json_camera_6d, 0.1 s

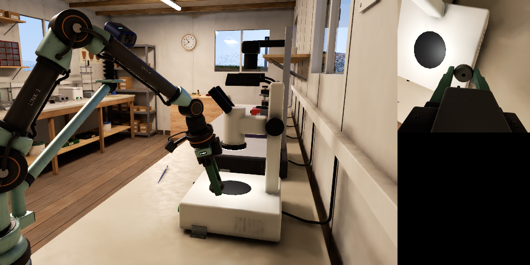R 51 141 815, 30 86 41, -6 45 -89, 42. Camera 451, 0 -98 -20
{"arm": {"position": [0.051, 0.141, 0.815], "rotation": [0.952, -0.243, -0.185, -0.060, 0.446, -0.893], "gripper": 0.042}}

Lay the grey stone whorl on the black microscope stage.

{"arm": {"position": [0.053, 0.136, 0.830], "rotation": [0.937, -0.345, -0.060, 0.104, 0.436, -0.894], "gripper": 0.032}}
